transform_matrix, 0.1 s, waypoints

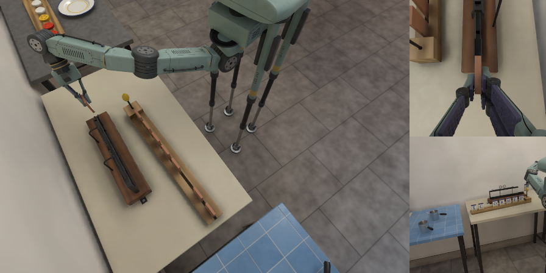R 778 -301 127, 11 45 -89, 97 -24 0, 8. Base. Camera 839 435 864, -33 -30 -90, -67 74 0
matrix: 0.216 0.970 0.112 0.778 0.862 -0.243 0.446 -0.301 0.459 0.000 -0.888 0.127; gripper: 0.008
base: 0.000 0.000 0.000

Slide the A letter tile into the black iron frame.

matrix: 0.216 0.970 0.112 0.781 0.862 -0.243 0.446 -0.290 0.459 0.000 -0.888 0.125; gripper: 0.000
base: 0.000 0.001 0.000
